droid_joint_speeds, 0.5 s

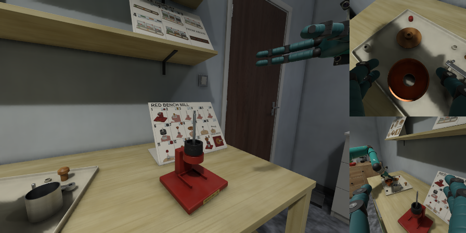R joints 48 45 9 91 121 -83 42, 489 -193 385, 11 99 -7, 99 -10 6, 126, tips 0 -75 146, 12 74 147, -12 74 147. L joints 69 92 -82 140 -134 97 40, 336 447 102, 26 61 -75, 87 -48 -9, 102, tips 0 60 146, 12 -59 147, -12 -59 146. Torso joints 480. Base. Camera 200 9 275, 99 9 -14, 9 -100 0

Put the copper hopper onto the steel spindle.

[0.00, 0.00, 0.00, 0.00, 0.00, 0.00, 0.00, 0.00, 0.000, 0.000, 0.000, 0.000, 0.000, 0.000, 0.000, 0.000, 0.000, -0.03, -0.03, -0.02, -0.01, -0.04, -0.01, 0.03, 0.19, 0.000, 0.000, 0.000, 0.000, 0.000, 0.000, 0.000, 0.000, 0.000, 0.000, 0.000, 0.000, 0.000]
